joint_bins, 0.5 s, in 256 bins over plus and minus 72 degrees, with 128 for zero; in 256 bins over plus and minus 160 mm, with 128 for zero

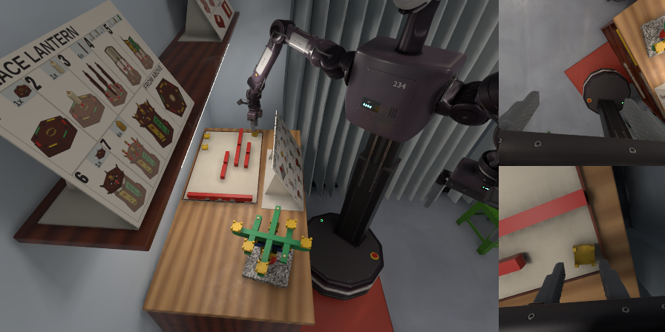R joints 39 105 -116 83 -15 18 -38, 58 -674 878, 0 0 -100, -90 -44 0, 44. L joints 157 37 -149 94 -82 48 123, 458 305 1337, 0 1 -100, 0 -100 -1, 110. Torso joints 874. Base. Camera 981 235 1806, -50 -52 -69, -70 71 -3

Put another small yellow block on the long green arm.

128 125 124 125 132 129 130 103 128 128 128 128 128 128 128 255 128 128 128 128
